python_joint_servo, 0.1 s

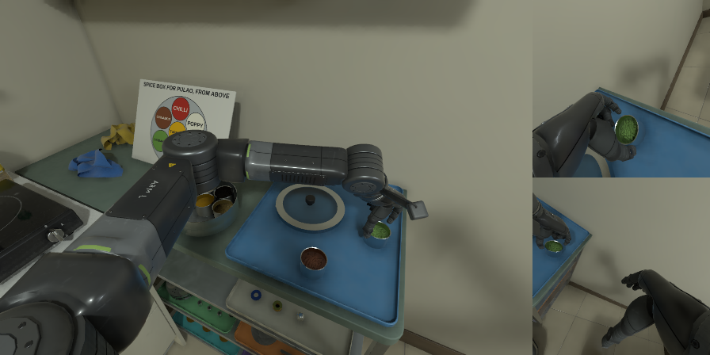R joints 106 58 -71 127 -101 96 -114, 405 -208 233, 0 0 -100, 100 0 0, 96, tips 15 -12 123, 21 106 124, 4 106 125, -13 107 122, -28 104 102. L joints 90 31 -90 95 62 -61 47, 552 52 56, 0 0 -100, -91 42 0, 45, tips 15 -6 124, 14 -87 125, 6 -44 74, -10 -40 66, -21 -39 60. Torso joints 293. Base. Camera 86 49 498, 65 46 -60, 56 -83 -2
right.servo_j([1.843, 1.007, -1.241, 2.212, -1.761, 1.680, -1.984])
right.gripper.move(0.096)
right.move_thumb(0.015, -0.012, 0.123)
right.move_index(0.021, 0.106, 0.124)
right.move_middle(0.004, 0.106, 0.125)
right.move_ring(-0.013, 0.107, 0.122)
right.move_little(-0.028, 0.104, 0.102)
left.servo_j([1.571, 0.537, -1.577, 1.661, 1.079, -1.069, 0.812])
left.gripper.move(0.045)
left.move_thumb(0.015, -0.006, 0.124)
left.move_index(0.014, -0.087, 0.125)
left.move_middle(0.006, -0.044, 0.074)
left.move_ring(-0.010, -0.040, 0.066)
left.move_little(-0.021, -0.039, 0.060)
torso.move(0.293)
base.move(0.000, 0.000, 0.000)

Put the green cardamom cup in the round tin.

left.servo_j([1.551, 0.538, -1.583, 1.660, 1.055, -1.052, 0.821])
left.gripper.move(0.039)
left.move_thumb(0.015, -0.009, 0.124)
left.move_index(0.014, -0.084, 0.125)
left.move_middle(0.006, -0.044, 0.073)
